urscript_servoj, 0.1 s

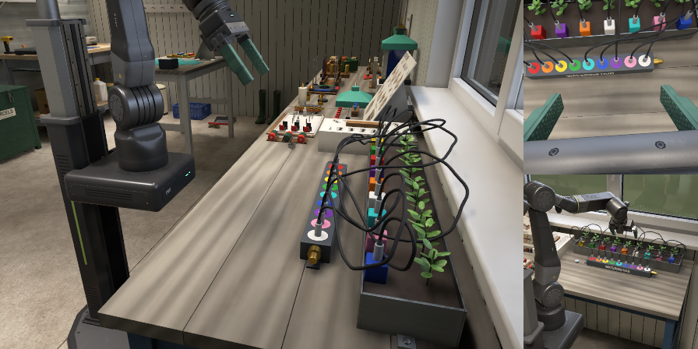R joints 29 8 89 21 53 -38, 472 -230 1167, 58 0 -82, 1 -100 0, 110. Torso joints 453. Base. Camera 678 -957 1278, -24 89 -39, 97 25 -1
servoj([0.5147, 0.1419, 1.5505, 0.3658, 0.9299, -0.6656])
rq_move(0)
set_torso([0.453])
set_base([0.000, 0.000, 0.0000])

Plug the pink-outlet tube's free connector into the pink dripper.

servoj([0.5426, 0.1028, 1.5605, 0.3916, 1.0067, -0.7382])
